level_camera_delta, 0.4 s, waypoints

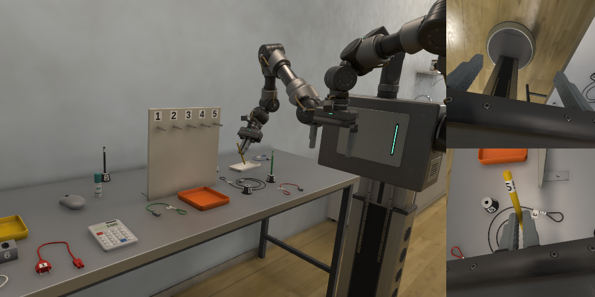R 112 349 1466, -39 76 -53, -81 0 59, 8. L 337 199 947, 0 100 0, -68 0 73, 110. Base. Camera 503, 2 23 97, 100 -7 0

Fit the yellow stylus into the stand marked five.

R545492473473454512492 L500500500500500500500 B500500500
